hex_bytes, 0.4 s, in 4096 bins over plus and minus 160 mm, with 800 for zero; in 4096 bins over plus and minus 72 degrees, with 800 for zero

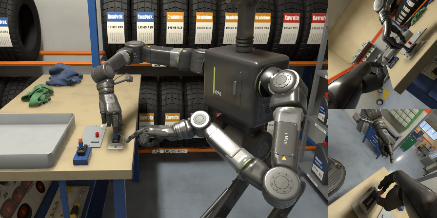R -181 508 1069, 0 100 1, 38 1 -93, 18, tips 15 30 124, 24 63 125, 6 63 125, -10 40 66, -22 39 59. L -67 519 911, -55 82 -15, 83 53 -17, 0, tips 32 -78 95, 29 -110 122, 5 -40 64, -10 -38 59, -22 -37 55. Base. Camera 580, 0 37 93, 100 -1 0

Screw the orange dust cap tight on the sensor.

7F08118067FE7F5295D038008008008008008008008008008008008008008008007FC7FF805800800800FFF800800800800800800800800800800800800800800800800800800
